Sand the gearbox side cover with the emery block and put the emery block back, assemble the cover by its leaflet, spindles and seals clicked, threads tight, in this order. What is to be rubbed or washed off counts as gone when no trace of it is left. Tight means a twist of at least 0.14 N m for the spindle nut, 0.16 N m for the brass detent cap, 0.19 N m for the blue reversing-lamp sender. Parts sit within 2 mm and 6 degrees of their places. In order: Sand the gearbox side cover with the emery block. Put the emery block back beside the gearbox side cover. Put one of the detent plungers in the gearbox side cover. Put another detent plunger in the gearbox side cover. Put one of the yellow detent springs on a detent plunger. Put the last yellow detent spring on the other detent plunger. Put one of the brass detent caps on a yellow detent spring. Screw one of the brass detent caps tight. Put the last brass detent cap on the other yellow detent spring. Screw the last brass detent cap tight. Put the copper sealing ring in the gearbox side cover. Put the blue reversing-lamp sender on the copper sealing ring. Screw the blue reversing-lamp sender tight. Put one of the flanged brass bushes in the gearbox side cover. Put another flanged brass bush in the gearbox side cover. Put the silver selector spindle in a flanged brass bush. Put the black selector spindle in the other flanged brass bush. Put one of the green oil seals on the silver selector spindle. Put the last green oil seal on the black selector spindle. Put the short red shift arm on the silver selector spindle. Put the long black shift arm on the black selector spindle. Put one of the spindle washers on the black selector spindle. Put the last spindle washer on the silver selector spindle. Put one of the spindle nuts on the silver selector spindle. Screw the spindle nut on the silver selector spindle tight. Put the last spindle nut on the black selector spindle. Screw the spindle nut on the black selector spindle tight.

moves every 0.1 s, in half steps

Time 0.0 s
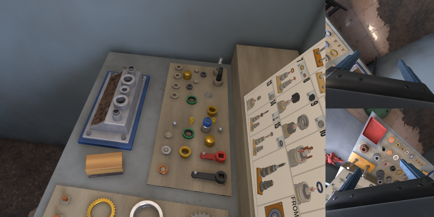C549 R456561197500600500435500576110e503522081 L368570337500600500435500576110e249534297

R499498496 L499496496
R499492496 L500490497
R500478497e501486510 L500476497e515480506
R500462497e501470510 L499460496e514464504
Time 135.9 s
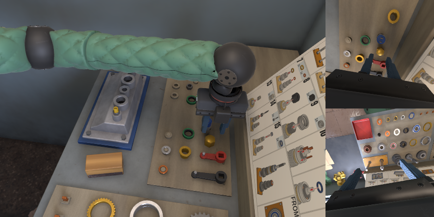C549 R477551199500600500506500600110e429511082 L535632349499600500600501492036e418599392

hold
hold
L497520500
L498544501499498498500
L498552501
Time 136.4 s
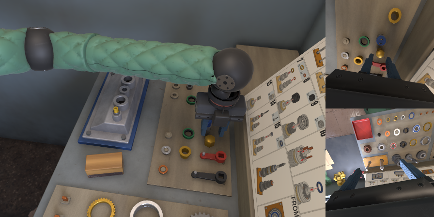C549 R477551199500600500506500600110e429511083 L535637349500600500600500493036e417601392

L497544500
L499534498
L499524498
L497510497
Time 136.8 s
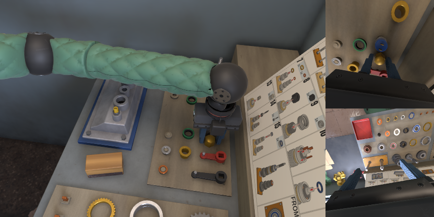C549 R477551199500600500506500600110e429511083 L535645349500600499600500493036e415604391

L496502498
hold
hold
hold
hold
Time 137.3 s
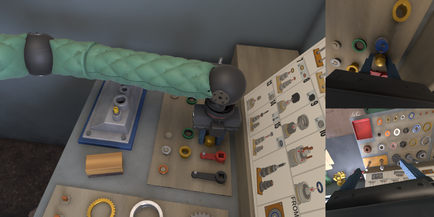C549 R477551199500600500506500600110e429511083 L535647349500600499600500493036e415604391

L500494497
hold
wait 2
L499496498500500500464
hold
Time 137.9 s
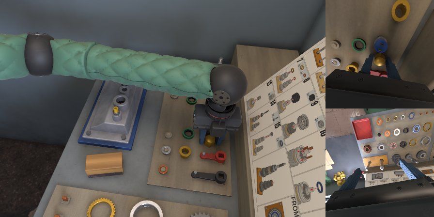C549 R477551199500600500506500600110e429511083 L535647349500600499600500493036e416604391

hold
hold
hold
hold
L497490500
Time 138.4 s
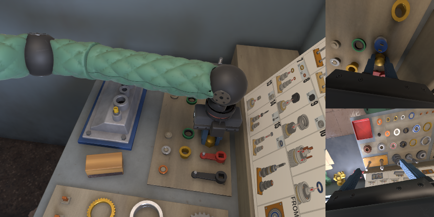C549 R477551199500600500506500600110e429511083 L535646349500600499600500493025e416604391

L497480500
L499456498
L499426498
L490416501500494500500e517474501
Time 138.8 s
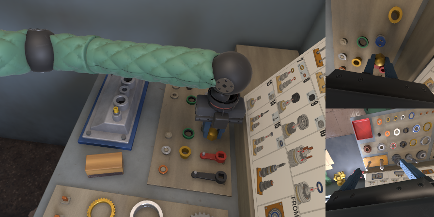C549 R477551199500600500506500600110e429511083 L535636349500600499600500494025e417601392

L477426501500480500500e506478508
L467448504501470502500
L463468505501466502500
L463482505500466500500e486498512
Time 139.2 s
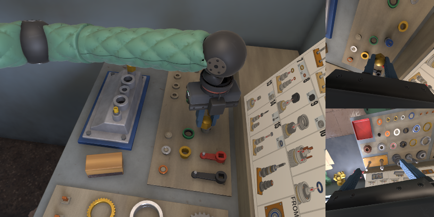C549 R477551199500600500506500600110e429511083 L528627351500600500599500516025e414598396

L461486504500464500500e483484520
L461486504500464500500e481480521
L461488504498464501500e482492515
L460490505498464501500
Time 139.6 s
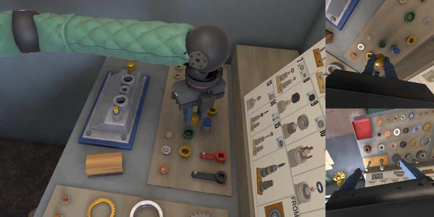C549 R477551199500600500506500600110e429511082 L521625352500600500592500539025e407594402

L461490504500464500500
L463488505500464500500
L461490504500464500500
L463488505500464500500
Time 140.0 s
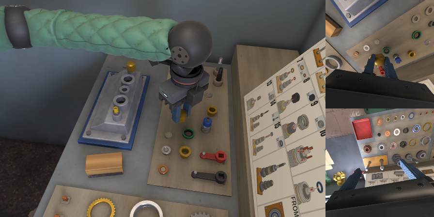C549 R477551199500600500506500600110e429511083 L512623353500600500576500565025e401593406

L461490507500464500500
L461490504500466500500
L460490505500464500500
L461488504500464500500
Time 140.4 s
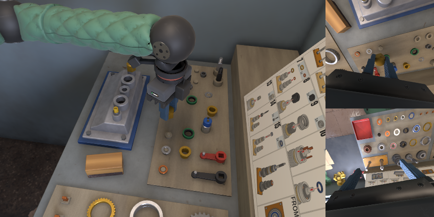C549 R477551199500600500506500600110e429511082 L504622354501600500555500583025e394592410

L461488504498464501500
L463490505498464501500
L461490504500464500500
L460490505501464502500
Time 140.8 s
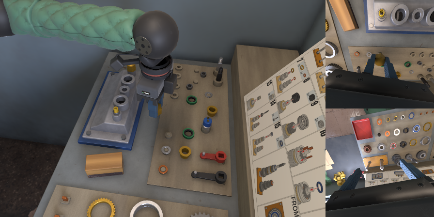C549 R477551199500600500506500600110e429511082 L497621355500600500534500594025e387589414

L460488505500464500500
L461488504500464500500
L463488505500464500500
L463490505500464500500
